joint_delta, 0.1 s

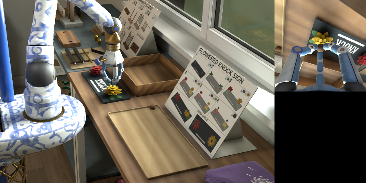R joints -69 22 -52 123 24 46 -82, 393 145 83, 0 -1 -100, 10 100 -1, 17, tips 0 -16 146, 15 8 146, -14 8 146. Torso joints 473. Base. Camera -149 -1531 930, 32 83 -46, 93 -36 2

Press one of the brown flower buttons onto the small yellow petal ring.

R507510515495515494498485t500514492i481490488m519490488 B500500500
